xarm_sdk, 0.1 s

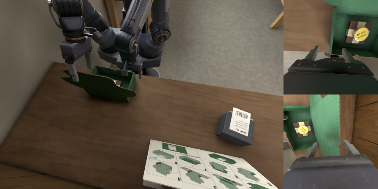R 506 -45 1115, 41 -2 -91, 91 -3 42, 90. L 377 103 949, -4 0 -100, -3 -100 0, 79. Base. Camera 776 260 1548, -44 -12 -89, -20 98 -4
right.set_servo_cartesian([506.4, -45.4, 1115.3, 155.5, 0.2, 88.1])
right.set_gripper_position(694)
left.set_servo_cartesian([376.6, 103.2, 948.7, 179.9, 2.0, -1.9])
left.set_gripper_position(614)
base.move(0.0, 0.0, 0.0)

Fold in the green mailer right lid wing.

right.set_servo_cartesian([513.0, -47.3, 1098.7, 155.1, 0.0, 88.1])
left.set_servo_cartesian([376.5, 103.0, 948.8, 179.9, 2.1, -1.9])
